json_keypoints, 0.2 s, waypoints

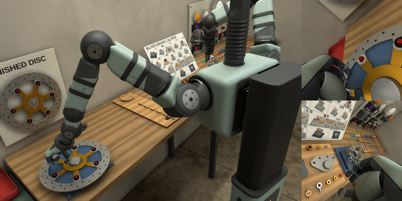R 453 -298 1072, 0 0 -100, 62 -79 0, 23, tips 13 21 104, 20 58 105, 5 57 105, -9 34 55. L 340 586 905, -1 0 -100, -65 -76 1, 20, tips 14 -17 91, 14 -62 92, 6 -37 62, -8 -34 55. Base. Camera -409 618 1511, 75 -45 -49, -55 -83 -8
{"right": {"points": [453.1, -297.9, 1192.0, 439.9, -280.6, 1072.0, 466.7, -314.8, 1071.9], "thumb": [12.7, 21.3, 104.3], "index": [19.6, 57.5, 105.0], "middle": [5.0, 57.1, 104.9], "ring": [-8.6, 34.0, 55.0]}, "left": {"points": [340.8, 586.5, 1024.9, 326.8, 571.3, 905.1, 352.7, 601.4, 904.8], "thumb": [14.3, -16.9, 90.8], "index": [13.9, -61.6, 91.7], "middle": [5.6, -36.7, 61.9], "ring": [-8.2, -34.1, 55.0]}, "base": [0.0, 0.0, 0.000]}

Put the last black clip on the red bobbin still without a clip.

{"right": {"points": [453.9, -298.4, 1191.5, 440.7, -280.9, 1071.5, 467.4, -314.9, 1071.4], "thumb": [12.0, 20.6, 104.5], "index": [19.6, 58.4, 104.6], "middle": [5.0, 57.7, 104.9], "ring": [-8.6, 34.0, 54.9]}, "left": {"points": [362.5, 557.1, 1025.1, 347.7, 542.8, 905.3, 374.5, 571.5, 905.0], "thumb": [14.8, -16.9, 90.8], "index": [14.6, -61.6, 90.9], "middle": [5.6, -36.8, 61.8], "ring": [-8.2, -34.1, 54.7]}, "base": [0.0, 0.2, 0.000]}
